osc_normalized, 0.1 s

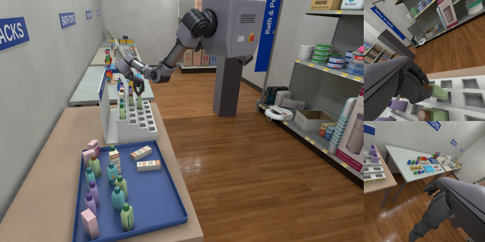R 432 -248 468, 0 0 -100, 100 0 0, 96, tips 15 -12 123, 26 105 124, 5 106 125, -16 106 122, -40 102 103. L 560 226 213, 4 -4 -100, -6 100 -4, 13, tips 15 -30 124, 21 -58 124, 5 -60 125, -12 -43 55, -28 -40 51. Base. Camera -758 1012 742, 66 -60 -44, -66 -75 3

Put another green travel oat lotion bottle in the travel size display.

[0.000, 0.000, 0.000, 0.000, 0.000, 0.000, -1.00, 0.000, 0.000, 0.000, 0.000, 0.000, 0.000, 0.000, 0.000, 0.000, 0.000, 0.000, 0.000, 0.000, 0.000, 0.000, -0.004, -0.002, -0.004, 0.026, -0.009, 0.013, 1.00, 0.000, 0.000, 0.000, 0.000, 0.000, 0.000, 0.000, 0.000, 0.000, 0.000, 0.000, 0.000, 0.000, 0.000, 0.000, 0.000, 0.000, 0.000]
